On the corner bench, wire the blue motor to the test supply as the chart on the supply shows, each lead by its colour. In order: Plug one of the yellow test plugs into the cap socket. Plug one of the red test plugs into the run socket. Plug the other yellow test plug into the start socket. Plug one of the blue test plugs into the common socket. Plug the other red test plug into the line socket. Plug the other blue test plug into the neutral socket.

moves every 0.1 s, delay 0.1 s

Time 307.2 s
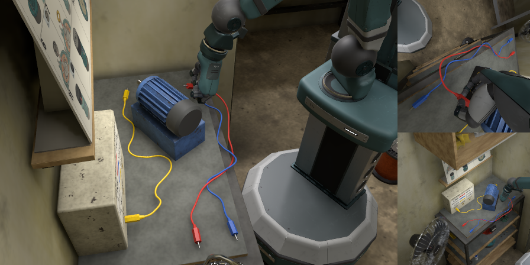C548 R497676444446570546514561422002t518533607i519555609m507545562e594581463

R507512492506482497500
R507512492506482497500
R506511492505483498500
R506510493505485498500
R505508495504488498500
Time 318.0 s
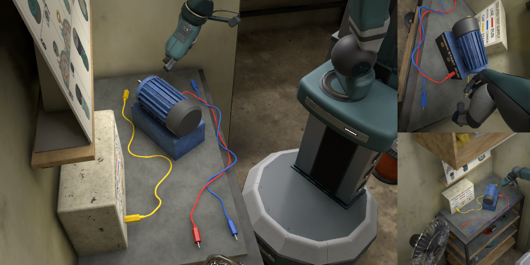C548 R487663459489588546433528431014t517526607i517568608m507543574e593582465

R487501502491517502500
R486502500491517502500
R486503500490517502500
R485504500490517502500
R485505499490517502500
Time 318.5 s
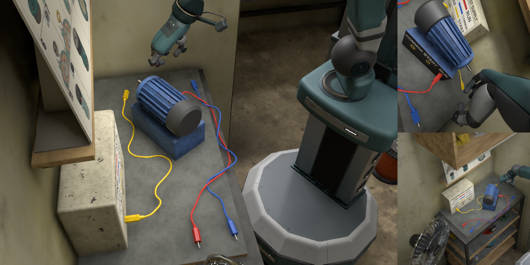C548 R481664459498594534415516449014t517526607i517568608m507543574e589582465

R484507499490516502500
R484508499490516502500
R484508499489516502500
R484510498489517503500
R484512499489516503500
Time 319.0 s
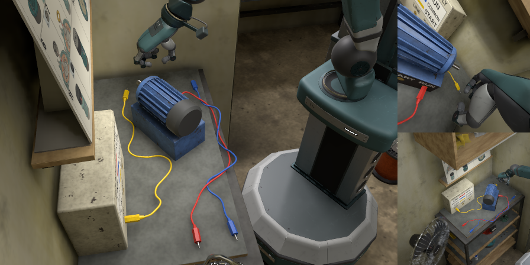C548 R473668458503599516403506475014t517526607i517568608m507543574e582584465

R484513499489516502500
R484513499489516502500
R485514499489516503500
R485516500488516503500
R485516500488516502500
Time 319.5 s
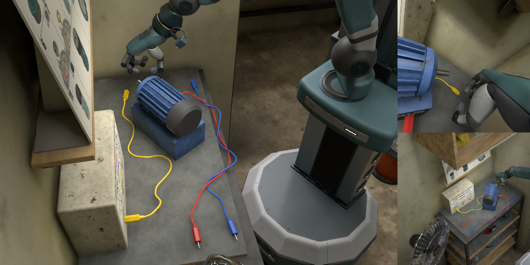C548 R464674457500600495400500503014t517526607i517568608m507543574e574587465

R486516500488515502500
R487516500489514503500
R489514500490513503500
R491511500492510502500
R494507500495507501500
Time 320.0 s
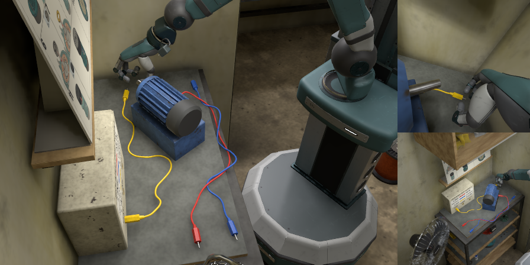C548 R456683456491596474405500532014t517526607i517568608m507543574e566590465

R497504500
R499501500499501500500
hold
hold
R494508499
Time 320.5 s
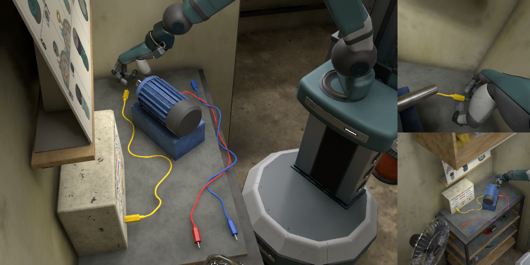C548 R455684456489595471407500536014t517526607i517568608m507543574e565591465

R488516498
R486521497500499500500
R488518498
R493516499
R498513500
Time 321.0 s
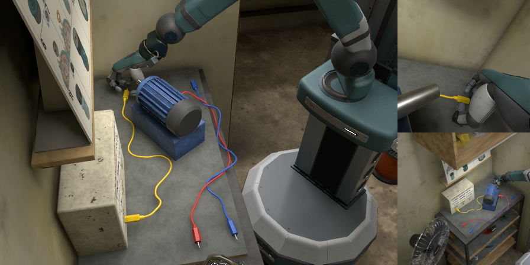C548 R450691455490595471406500535014t517526607i517568608m507543574e558595465

R500508500
hold
hold
Rt501505500i501495500
hold
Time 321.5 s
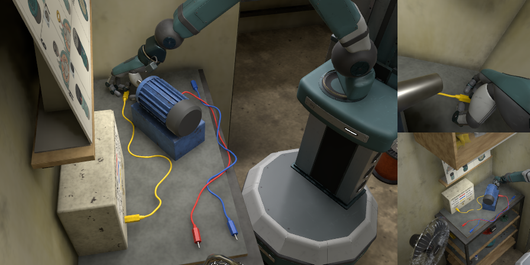C548 R449695455489595471406500535014t517526607i517567608m507543574e556596465

Ri500495500
Ri500495500
Rt500502500i501495500
Rt500502500i501495500
Rt500499499i500499499
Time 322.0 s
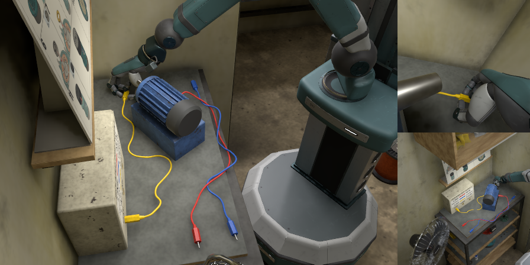C548 R449695455489595471406500535005t518531607i518560608m507543574e556596465

Rt500501498i500498498m499500500
Rt500502498i500497498m500500497
Rm500500497
Rt500503500m500500497
Ri501496499m500500497
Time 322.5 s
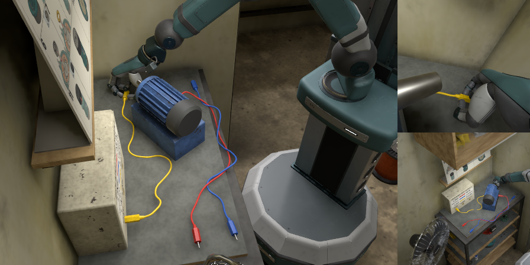C548 R449695455489595471406500535004t518532606i518559607m507543571e556596465

Rm500500497
Rt500502499m500500497
hold
R500500500t501508496i502490495m500501498
R500497500t502517491i503482489m500501499
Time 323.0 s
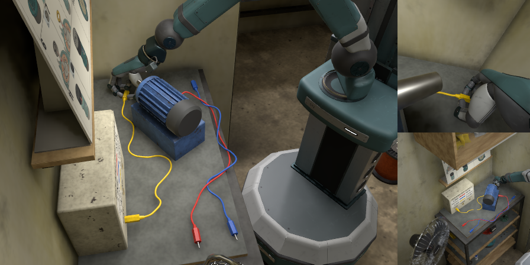C548 R449695455489595471406500535003t518533606i519559608m506543567e556596465

R500492500t503525483i505476481m500501499
R500487500t503522486i504480486m500501498
R501481499501499500500t502520488i503482489m500500497
R501474497502497500500t501516491i503485492m500500497
R502465494504495500500t500513493i502488494m500501497
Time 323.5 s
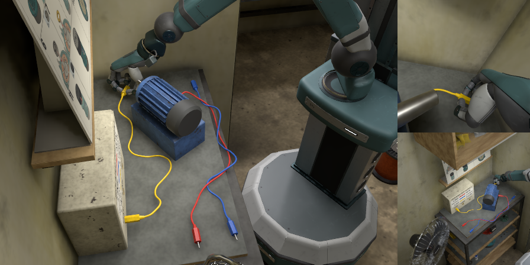C548 R450687454490596472406500534001t519534606i518556608m506545563e560594465

R503458491505492499500i503488492m500501499
R505454487507489498500
R507455482508487498500
R510458477509485499500
R512462474509484499500
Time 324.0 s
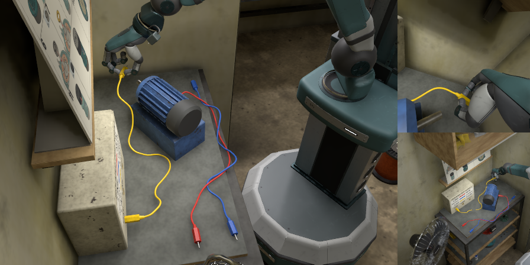C548 R452667449496598481401499517002t518534606i518557608m506546562e567590464

R514467470509483499500
R515473468508483499500
R516478467508482500500
R517482467508482500500t501512494i503487492
R517486467508482500500
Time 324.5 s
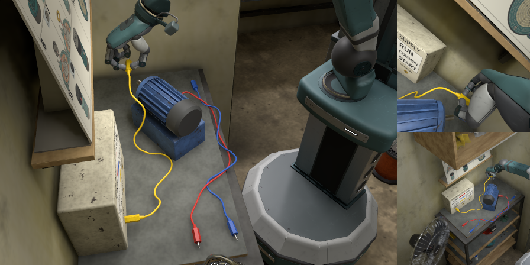C548 R460652434500600497401499485002t518534606i518557608m506546562e573587461

R516490466508482500500
R516493467508482500500
R517496467508482500500
R517498467507482500500
R517499468507483500500
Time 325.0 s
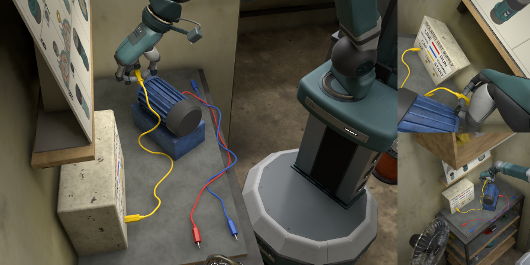C548 R469648417498599513413504452002t519534606i518557608m506546562e577586456

R516500469507483500500
R517502469507482501500
R518504470507482501500
R518504471507482501500
R518505473507482501500
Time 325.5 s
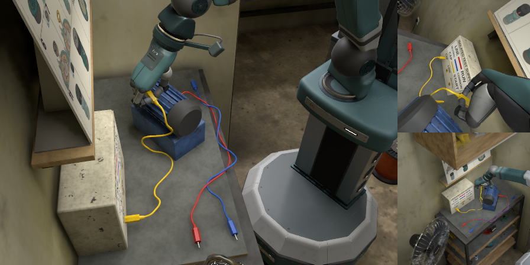C548 R477649402490597524432511427002t519534606i518557608m506546562e578586453

R519507474507482501500
R521509476507482501500
R521511477507482501500
R521512479507482502500
R522513481507482502500
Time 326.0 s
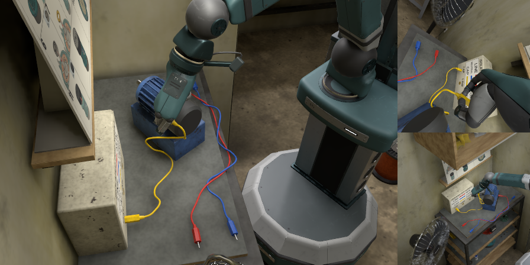C548 R485653392480593531456520413002t519534606i518557608m506546562e579586450

R523513483507482502500
R524514485507482502500
R524514488507482502500
R525514492507482502500
R526514496507483502500
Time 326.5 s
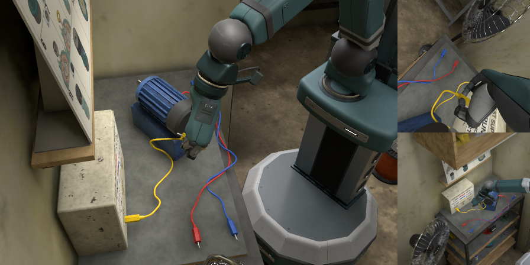C548 R498660384464587534488532406002t519534606i518557608m506546562e583585449

R527514500507482502500
R528513506507482502500
R528512510507482502500
R528512515507483502500
R528513520508483502500t501513494i504485490m500499501
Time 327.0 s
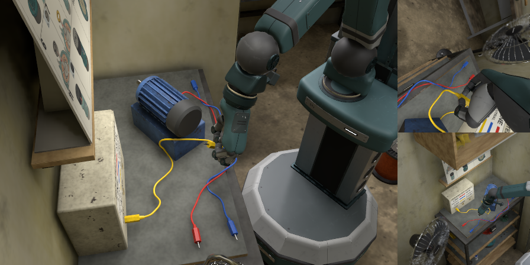C548 R511667388449581531516544412002t519534606i518557608m506546562e591583453

R527513526508483502500t501511495i503487491
R525513531509482502500t501513494i504486490
R519513537509483502500t501516492i504483488
R512514542509485502500t501519489i504481485
R503515545509488501500t502521487i505479483
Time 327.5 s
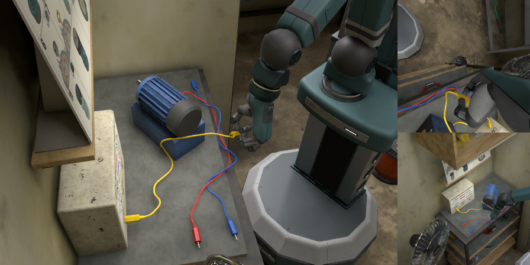C548 R522674405437574525539557428001t519534606i518557608m506545563e602581463

R493516545509490500500t502523485i506477481
R484517542509492499500t503525483i506475478
R476518538508494499500
R473516531506496499500
R476512523505497499500
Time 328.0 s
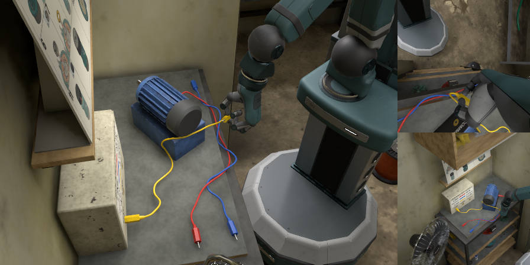C548 R516682423434571525548566442001t519534606i518556608m506545563e601581464

R484508516
R492504508501500499500
hold
R499500502
R499500502500500500500
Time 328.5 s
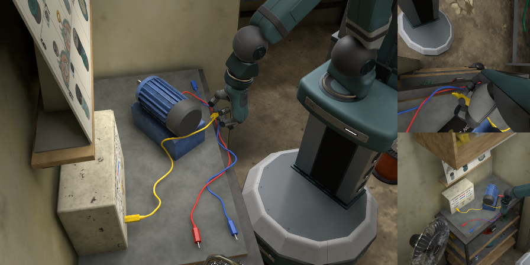C548 R511684428434571527550567445001t519535606i518557608m506545563e596581461

hold
hold
hold
hold
R496501504501502497500
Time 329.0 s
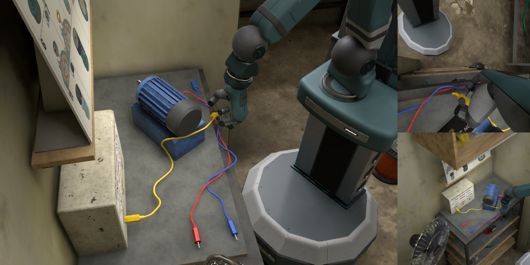C548 R510684428434570527550567446001t519535606i518557608m506545563e596581461

R491502508503503495500
R486504512504505492500t502524484i506476479
R482504516505506489500
R480505518505507488500t503527481i507474479
R481505518505506489500
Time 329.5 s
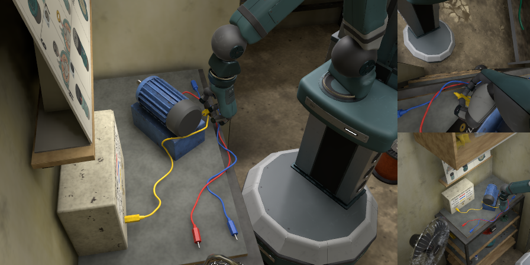C548 R505686433446576536555564446001t519535606i518557608m506545563e587583458

R484505515503504491500
R485505513502503494500
R485506511
R487504505
R491503502
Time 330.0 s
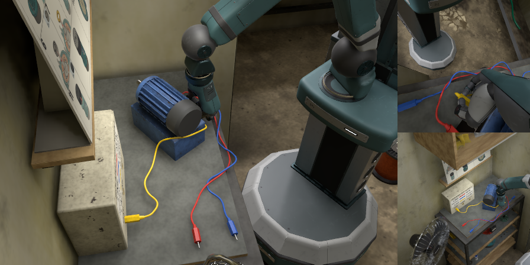C548 R497688439458580542558560445001t519535607i518557608m506545563e574587455

hold
hold
R499500501
Rt503527479
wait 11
R497501499500501498500
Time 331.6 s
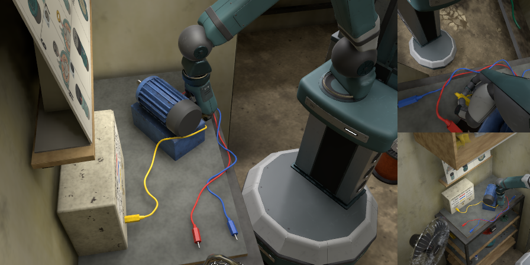C548 R496688439457580542558560445001t519535607i518557608m506545563e573588455

R495501498501501497500
R494501496
R495500496500500500500
R497499498499499502500
R499498499498497505500
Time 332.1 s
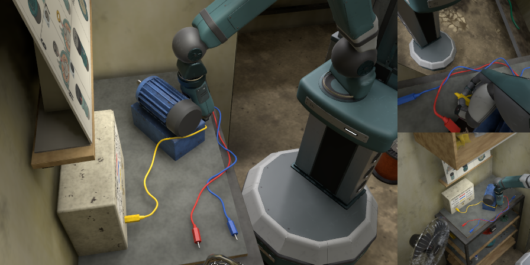C548 R495688437460581543559559445001t519535607i518557609m506545563e571589454

R501497498497495507500
R501496497497494508500
R501496497497494508500t503528479i507472477
R500495496498495507500
hold
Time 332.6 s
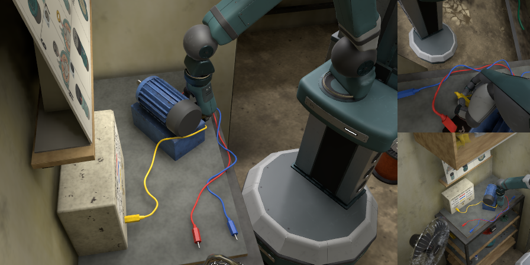C548 R494687437447577536557564448000t519536607i518557610m506545563e577586456

hold
hold
hold
R501497498500498502500
R501496498499498503500
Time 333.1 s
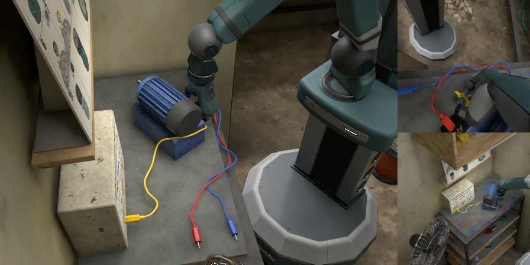C548 R494687436445576534556564448000t519536607i518558610m506545563e578586456

R500496496499498502500
R498497495t503528478i507470475
R496497494
R496497494
R495497494
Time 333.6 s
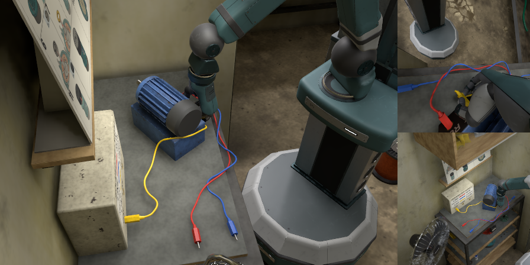C548 R494686435443575533557565449000t519536607i518558611m506545563e578586456

R494497493
hold
hold
hold
R499498498
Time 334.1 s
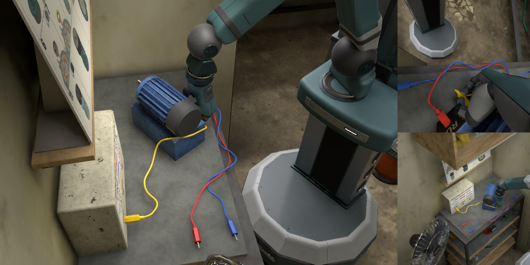C548 R493686434443575533557565449000t520537607i519558611m506545563e577586456

R500499500500501501500
R501499501
R502499502500501500500
R502499502
hold
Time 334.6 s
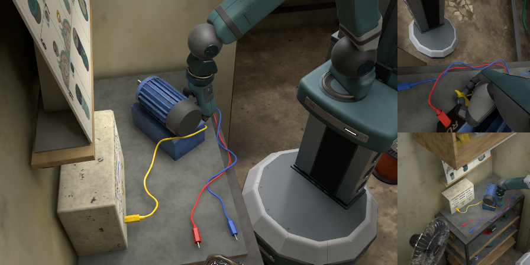C548 R493686435443575533556565449000t519537607i518558611m506545563e578586456

hold
Rt503525481i507472477m500500501
Rt501513491i504485488m500499505
Rt499498498i500501495m500499509
Rt499491501i500508497m500501508
Rt499489502i499509498m500500507
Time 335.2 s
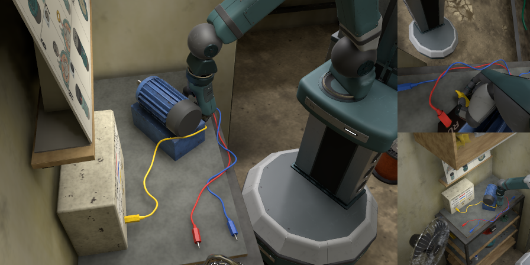C548 R493686435443575533556565449001t518536606i518560608m506543569e578586456

hold
Rt500497499i500502500m500500502
Rm500500501
Rt500501498i500499500
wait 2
R507493501t500499500i500501500
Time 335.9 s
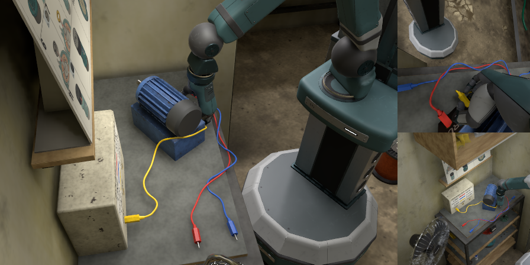C548 R493686435443575533556565449013t518527606i517567608m506544575e578586456

R513486502
R516480505499502501500
R512480508499506502500
R506483509497512502500
R501487509496517503500
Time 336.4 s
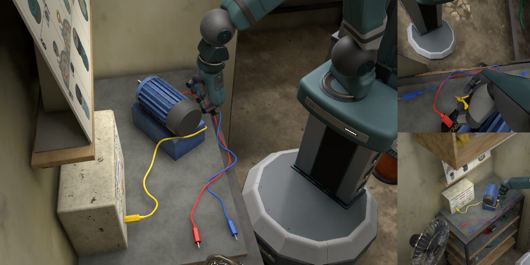C548 R499678437443574535551565445014t517526606i517568608m506544575e586583459

R499490509496518503500
R499490509495518503500
R498490509495518504500
R498491509495519504500
R498491509495519503500
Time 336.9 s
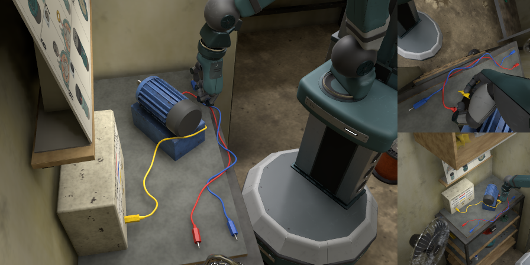C548 R499672442452574547526563426014t517526606i517568608m506544575e592582462

R498492510495518503500
R498493511495518504500
R499495511494518504500
R499497512494518503500
R497498512494518503500
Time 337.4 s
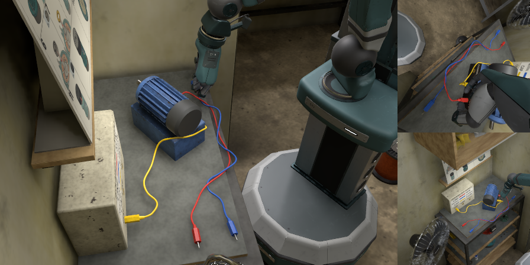C548 R499669448464577553496555417014t517526606i517568608m506544575e596581464

R497499512494518503500
R498501512494518503500
R499504512494517503500
R498505512494517504500
R498506511493518504500
